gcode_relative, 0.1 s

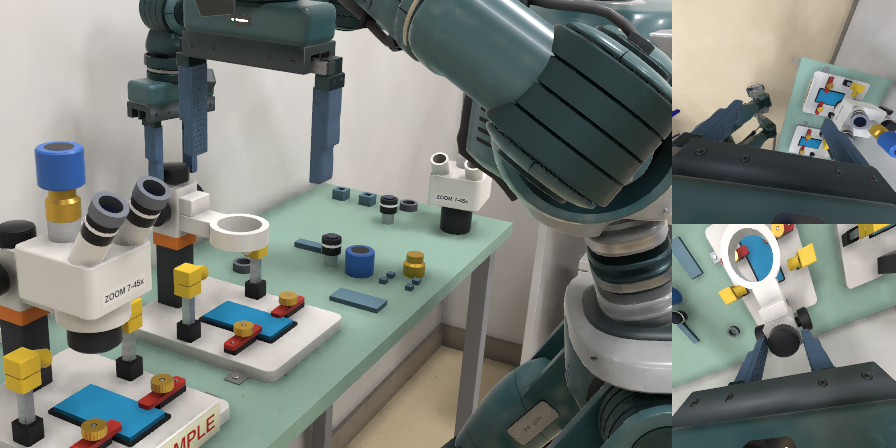R 542 -54 199, 0 0 -100, 51 86 0, 48. L 329 366 351, 1 -1 -100, 94 -35 1, 110. Base. Camera 175 1018 541, 12 -93 -35, -99 -15 4

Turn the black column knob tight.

T1 G91 G1 X0.0 Y0.0 Z0.0 A0.0 B0.1 C0.7 S8.4
